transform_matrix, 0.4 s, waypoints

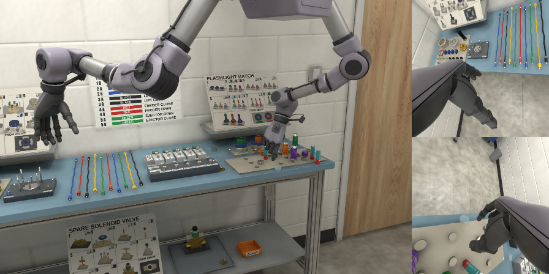R 174 -291 927, 32 -21 -92, -19 94 -28, 32, tips 15 14 124, 23 78 126, 5 43 74, -11 40 66, -27 38 59. L 491 451 1141, -37 -5 -93, -93 -7 37, 96, tips 15 12 123, 26 -105 124, 5 -106 125, -16 -106 122, -40 -102 103. Base. Camera -441 945 1402, 60 -75 -28, -79 -61 -3
right matrix: -0.927 -0.192 0.321 0.174 -0.266 0.942 -0.205 -0.291 -0.263 -0.276 -0.925 0.927; gripper: 0.032; thumb: 0.015 0.014 0.124; index: 0.023 0.078 0.126; middle: 0.005 0.043 0.074; ring: -0.011 0.040 0.066; little: -0.027 0.038 0.059
left matrix: 0.086 -0.926 -0.366 0.491 -0.996 -0.074 -0.047 0.451 0.016 0.369 -0.929 1.141; gripper: 0.096; thumb: 0.015 0.012 0.123; index: 0.026 -0.105 0.124; middle: 0.005 -0.106 0.125; ring: -0.016 -0.106 0.122; little: -0.040 -0.102 0.103
base: 0.000 0.000 0.000

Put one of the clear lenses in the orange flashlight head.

right matrix: -0.907 -0.285 0.310 0.149 -0.362 0.904 -0.229 -0.278 -0.215 -0.320 -0.923 0.902; thumb: 0.015 0.015 0.124; index: 0.023 0.077 0.126; middle: 0.005 0.044 0.074; ring: -0.012 0.041 0.065
left matrix: 0.086 -0.926 -0.367 0.491 -0.996 -0.074 -0.047 0.451 0.017 0.369 -0.929 1.141
